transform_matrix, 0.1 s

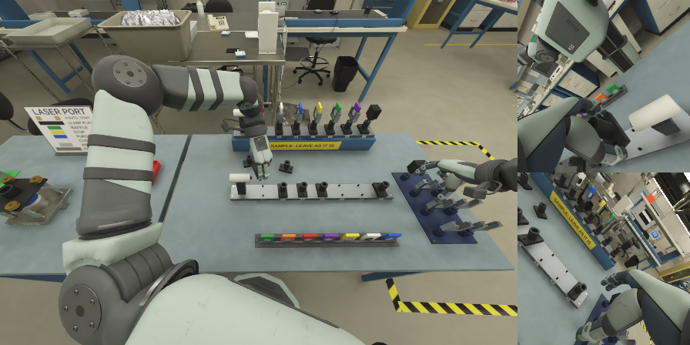R 523 -331 191, -1 0 -100, 93 36 -1, 73, tips 12 -3 104, 20 82 105, 5 82 105, -9 34 56. L 447 142 145, 0 0 -100, 76 65 0, 54, tips 13 -6 105, 20 -72 106, 6 -72 105, -8 -36 47. Base. Head 20 54. Camera 123 24 597, 56 20 -81, 34 -94 0
right matrix: -0.359 0.933 -0.010 0.523 0.933 0.359 -0.003 -0.331 0.001 -0.010 -1.000 0.191; gripper: 0.073; thumb: 0.012 -0.003 0.104; index: 0.020 0.082 0.105; middle: 0.005 0.082 0.105; ring: -0.009 0.034 0.056
left matrix: -0.650 0.760 0.005 0.447 0.760 0.650 0.000 0.142 -0.003 0.004 -1.000 0.145; gripper: 0.054; thumb: 0.013 -0.006 0.105; index: 0.020 -0.072 0.106; middle: 0.006 -0.072 0.105; ring: -0.008 -0.036 0.047
base: 0.000 0.000 0.000
head: 0.349 0.935

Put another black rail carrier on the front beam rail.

right matrix: -0.359 0.933 -0.010 0.523 0.933 0.359 -0.004 -0.330 0.000 -0.010 -1.000 0.192; thumb: 0.013 -0.003 0.104; middle: 0.005 0.083 0.105
left matrix: -0.523 0.852 0.004 0.445 0.852 0.523 0.000 0.129 -0.001 0.003 -1.000 0.111; gripper: 0.039; thumb: 0.013 -0.016 0.105; index: 0.020 -0.069 0.106; middle: 0.005 -0.064 0.104
